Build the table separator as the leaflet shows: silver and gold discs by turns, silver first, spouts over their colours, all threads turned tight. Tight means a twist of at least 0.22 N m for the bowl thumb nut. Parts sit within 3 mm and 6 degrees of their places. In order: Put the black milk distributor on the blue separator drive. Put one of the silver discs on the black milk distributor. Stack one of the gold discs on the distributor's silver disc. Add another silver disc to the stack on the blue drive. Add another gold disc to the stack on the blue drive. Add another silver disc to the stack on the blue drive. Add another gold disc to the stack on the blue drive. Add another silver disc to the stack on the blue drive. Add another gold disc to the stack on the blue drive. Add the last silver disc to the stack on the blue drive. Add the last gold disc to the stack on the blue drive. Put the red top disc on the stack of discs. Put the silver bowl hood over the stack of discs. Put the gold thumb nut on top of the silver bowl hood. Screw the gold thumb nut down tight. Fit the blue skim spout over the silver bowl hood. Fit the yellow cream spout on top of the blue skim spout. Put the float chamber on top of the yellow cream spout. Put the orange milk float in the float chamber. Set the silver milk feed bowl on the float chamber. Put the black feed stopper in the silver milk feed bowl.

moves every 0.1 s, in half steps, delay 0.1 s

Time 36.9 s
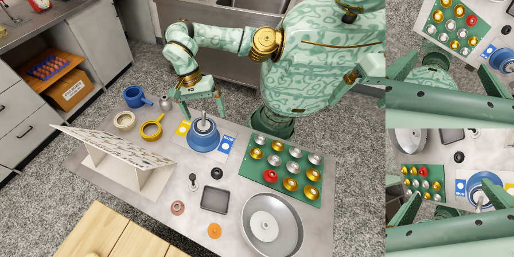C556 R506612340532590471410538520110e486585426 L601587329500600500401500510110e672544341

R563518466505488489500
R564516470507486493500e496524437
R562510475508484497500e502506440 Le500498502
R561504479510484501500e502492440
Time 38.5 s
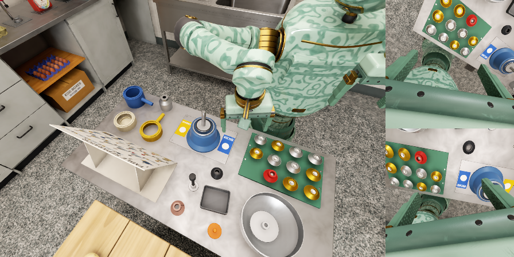C556 R534610328510599499401510507110e493568391 L601587329500600500401500510110e672544341

R489486505502504512500e512472501
R491490505501504508500e507480505
R494492503499502506500e506486503
hold
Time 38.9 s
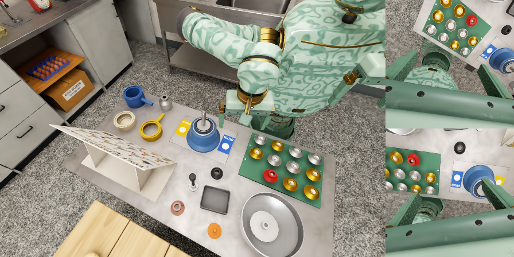C556 R531607329501600500401501510110e495562392 L602587329500600500401500510110e672544341

hold
hold
R500498500500502500500 B500499499
B498495496
R500500502500500500500 B496489492
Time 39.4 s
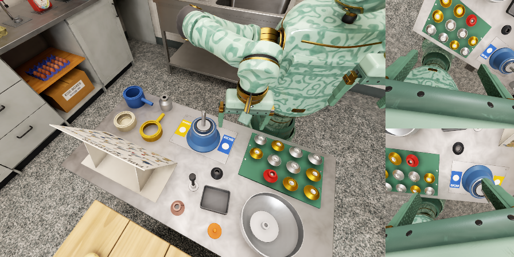C556 R530607329500600500401500511110e495561392 L601587329500600500401500511110e672544341

B494483487
B492477483
B490471479
B489466475
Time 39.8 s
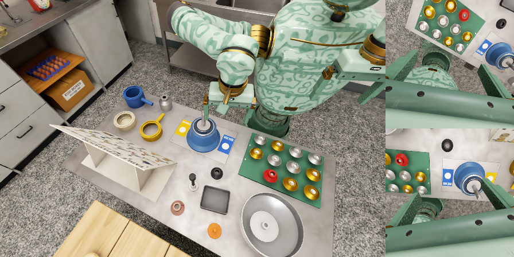C556 R518607337500600500401500515110e487561400 L589587334500600500401500515110e662544343

B487462472
B486459469
B485457468
B484455467
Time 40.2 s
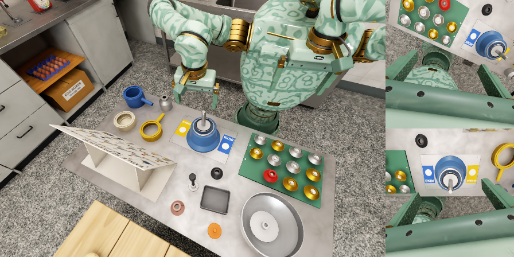C556 R494607355500600500403500524110e470561419 L564587346500600500403500524110e639544348

B484456467
B485457467
B486458469
B487461471
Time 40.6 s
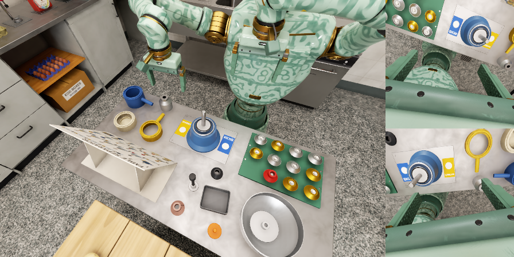C556 R472607375500600500405500532110e452561444 L541587360500600500405500532110e612544356

B488464473
B489469477
B491474481
B493480485
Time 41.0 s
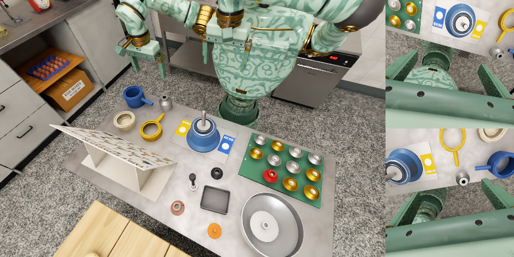C556 R451607397500600500409500541110e439561465 L519587375500600500408500540110e592544365

B496487490
B498493495
hold
hold
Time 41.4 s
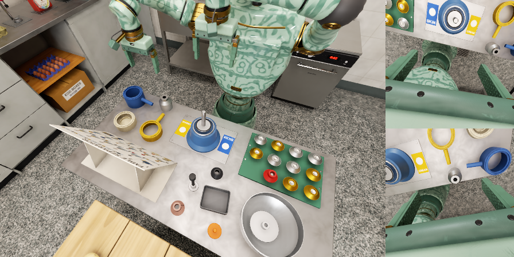C556 R446607403500600500410500543110e434561474 L513587380500600500409500542110e584544369

hold
hold
hold
hold
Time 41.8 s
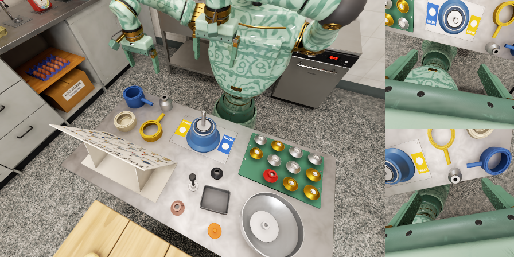C556 R446607403500600500410500543110e434561474 L513587380500600500409500542110e584544369

L502504498500498500462
L502524480500494500500
L503550460500488500500
L505568446500484500500
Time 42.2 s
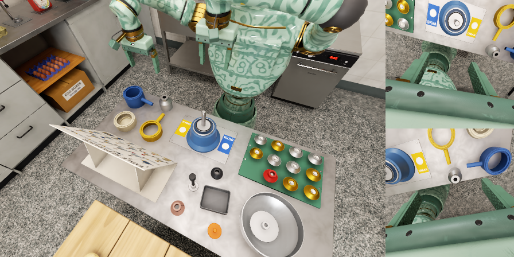C556 R446607403500600500410500543110e434561474 L513591377500600500408500539072e584546367

L508576438500482500500
L508580436500482500500
L506582434500480502500
L506582434500480502500
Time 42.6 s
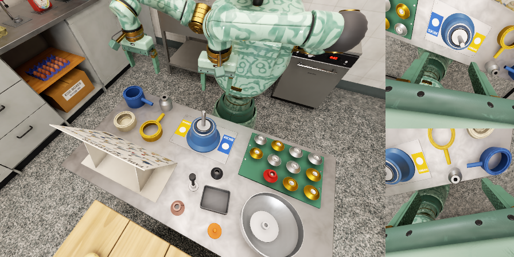C556 R446607403500600500410500543110e434561474 L515608363500600500404500526072e586555359

L506580436498480500500
L506582438498478500500
L505582440500478500500
L505586442500478500500
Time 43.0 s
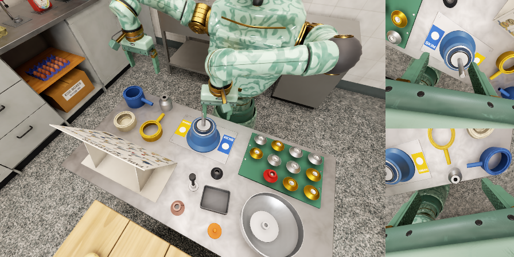C556 R446607403500600500410500543110e434561474 L516626349500600500401500510072e588566353

L505586442498480502500
L505588444498480502500
L505590446500480500500
L504590448500482500500
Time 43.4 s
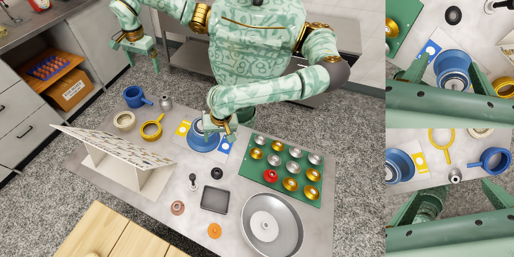C556 R446607403500600500410500543110e434561474 L517646337500600500400500495072e588578349

L504590450498484502500
L504590450498486502500
L504588454500488502500
L502580466
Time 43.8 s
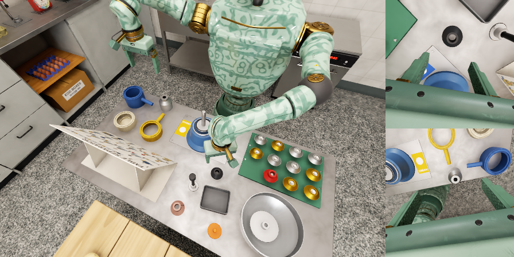C556 R446607403500600500410500543110e434561474 L518666325500600500401501483072e585592348

L501566478498498500500
L499536490
hold
hold
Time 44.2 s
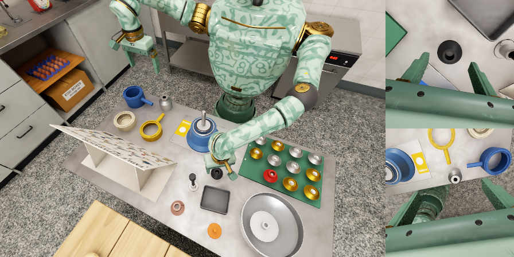C556 R446607403500600500410500543110e434561474 L518678321501600500402501481072e581601350

L500498500
L500502500
L500522500
L502542498
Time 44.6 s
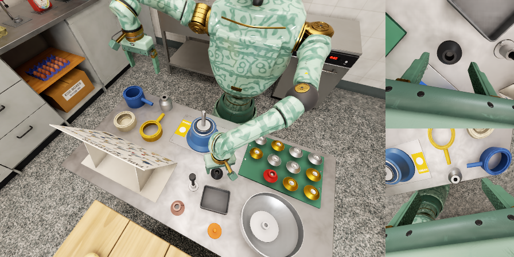C556 R446607403500600500410500543110e434561474 L518678321500600500402500481072e581601351

L502548498
L502540500
L502522502
hold
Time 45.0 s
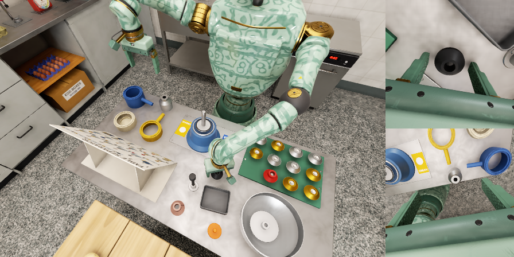C556 R446607403500600500410500543110e434561474 L519688321501600500402501481072e579608352

L500500500
hold
hold
L500498500500500502460
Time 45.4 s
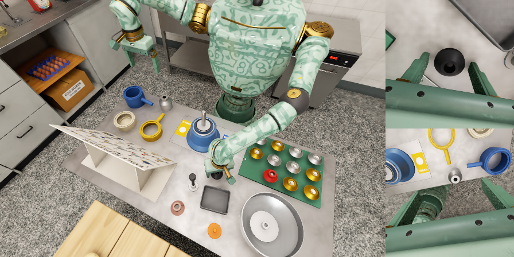C556 R446607403500600500410500543110e434561474 L519688321500600500402500481072e579608353

L502498500500500502460
L502498500500500500460
L500498502500500500490
L500494502500500500490
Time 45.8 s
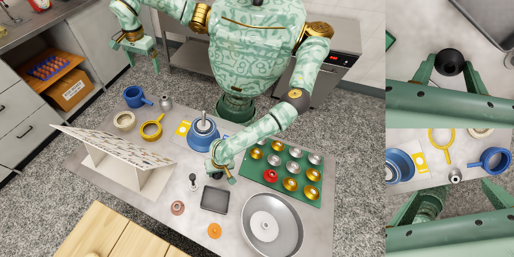C556 R446607403500600500410500543110e434561474 L519688321500600500402500481052e579608352

L500468504500500500490
L499440508
L495420524
L489412541
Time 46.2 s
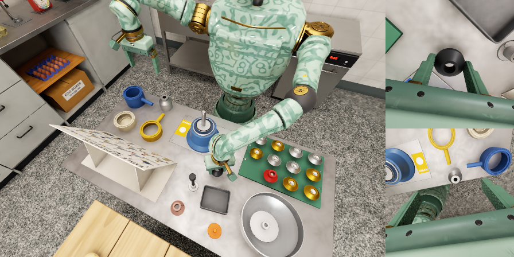C556 R446607403500600500410500543110e434561474 L518682322500600499402500481052e581604351

L486410549
L485412553
L485414555
L485414553
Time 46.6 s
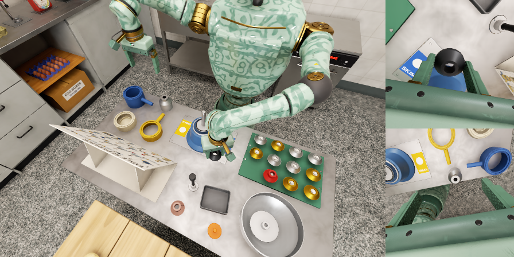C556 R446607403500600500410500543110e434561474 L515661333500600499402499481052e584591349

L485412555e497452508
L485412557
L484418561
L481428568
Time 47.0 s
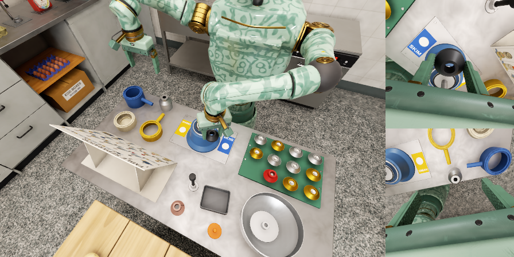C556 R446607403500600500410500543110e434561474 L512642344499600500402499481052e584579350

L478448580
L475468588
L476486582
L482498564
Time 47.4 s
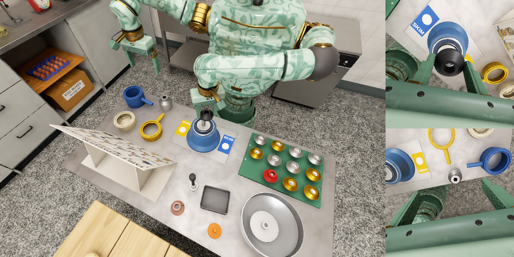C556 R446607403500600500410500543110e434561474 L507632362500600500402500481052e580572354

L491502537
hold
hold
hold
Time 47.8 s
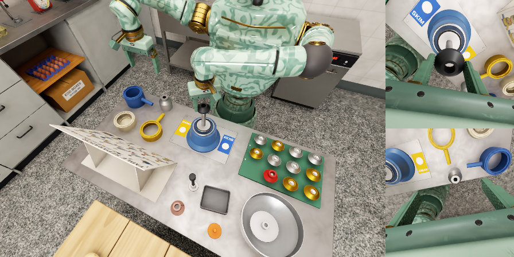C556 R446607403500600500410500543110e434561474 L505633368500600500402500481052e576572356

L502512498
L502526498
L502526498
L502524500
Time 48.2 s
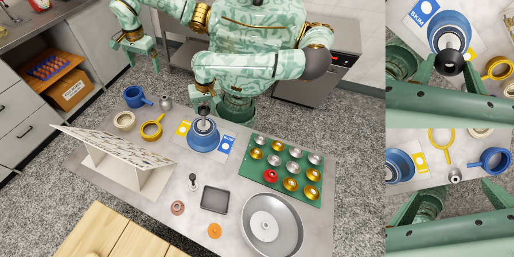C556 R446607403500600500410500543110e434561474 L505636368500600500402500481052e576573356

L502534500
L500550500
L500566500
L500576502
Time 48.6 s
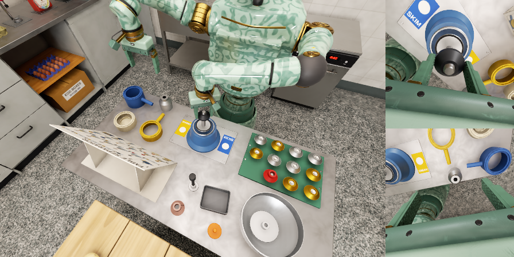C556 R446607403500600500410500543110e434561474 L505646368500600500402500481052e576578355

L500564502
L500544502
L502520500
L502506500
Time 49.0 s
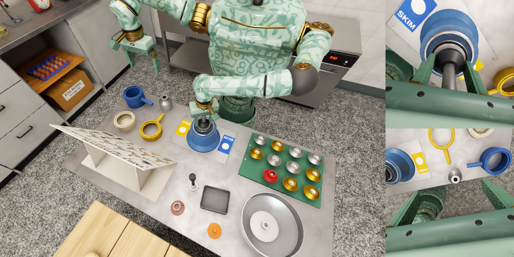C556 R446607403500600500410500543110e434561474 L505658368500600500402500481052e574586354

hold
hold
L500500502500500500521
hold
hold
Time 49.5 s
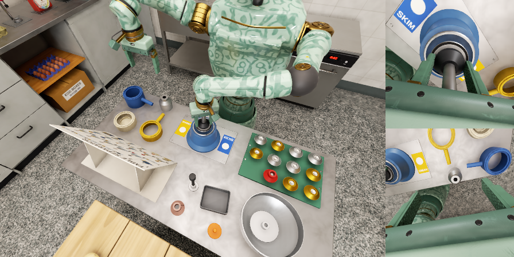C556 R446607403500600500410500543110e434561474 L505658368500600500402500481052e574587354

hold
L502482500
L502450500
L500418500
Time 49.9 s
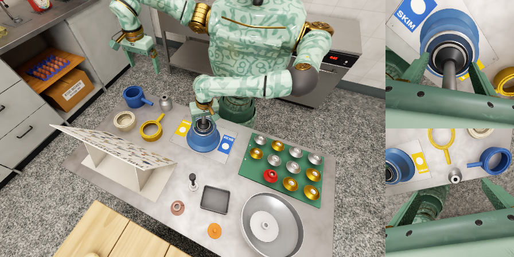C556 R446607403500600500410500543110e434561474 L505657368500600500402500481073e575586354

L500402500e505448507
L512404500500498498500
L535416496500496498500
L563444494500496500500
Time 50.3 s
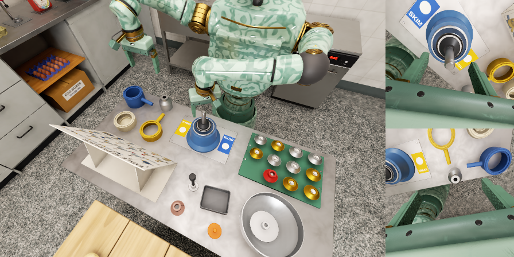C556 R446607403500600500410500543110e434561474 L506638368500600500402500481073e577575355

L588484491
L600516488500496500500
L602534487500496498500
L598548488500496498500
